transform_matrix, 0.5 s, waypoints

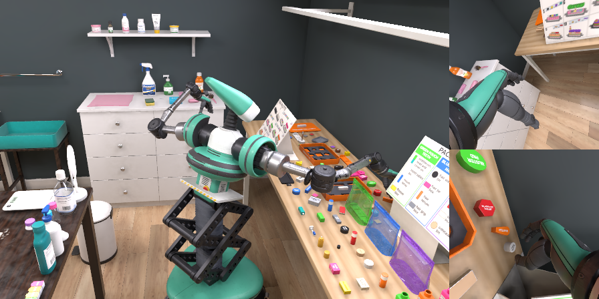R 550 -682 68, -14 -50 -86, 97 -26 -1, 40, tips 15 19 124, 23 75 125, 6 74 125, -10 40 66, -21 39 60. L 390 496 207, 1 0 -100, -99 -12 -1, 96, tips 15 12 123, 21 -106 124, 4 -106 125, -13 -107 122, -28 -104 102. Base. Camera -1060 -1132 953, 64 64 -42, 71 -70 2
right matrix: 0.217 0.966 -0.143 0.550 0.828 -0.260 -0.497 -0.682 -0.517 -0.011 -0.856 0.068; gripper: 0.040; thumb: 0.015 0.019 0.124; index: 0.023 0.075 0.125; middle: 0.006 0.074 0.125; ring: -0.010 0.040 0.066; little: -0.021 0.039 0.060
left matrix: 0.123 -0.992 0.006 0.390 -0.992 -0.123 -0.004 0.496 0.005 -0.005 -1.000 0.207; gripper: 0.096; thumb: 0.015 0.012 0.123; index: 0.021 -0.106 0.124; middle: 0.004 -0.106 0.125; ring: -0.013 -0.107 0.122; little: -0.028 -0.104 0.102
base: 0.000 0.000 0.000

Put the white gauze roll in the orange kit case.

right matrix: 0.227 0.963 -0.147 0.555 0.818 -0.270 -0.508 -0.688 -0.529 -0.005 -0.849 0.063; index: 0.023 0.074 0.125
left matrix: 0.122 -0.992 0.005 0.389 -0.992 -0.123 -0.004 0.496 0.005 -0.005 -1.000 0.207
